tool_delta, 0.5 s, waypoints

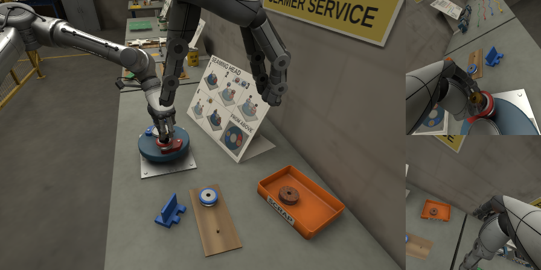R 14 124 255, 0 100 0, 100 0 8, 104, tips 9 -10 133, 25 112 135, 7 113 135, -11 113 131. L -145 453 620, 1 100 1, -61 0 79, 21, tips 15 -32 134, 27 -68 136, 7 -69 135, -11 -46 61. Camera 1457, -1 60 80, 100 2 0

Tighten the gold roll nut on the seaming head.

R500501500500500500500 L500499500501501627486t502478492i497513496m500511496r500501500
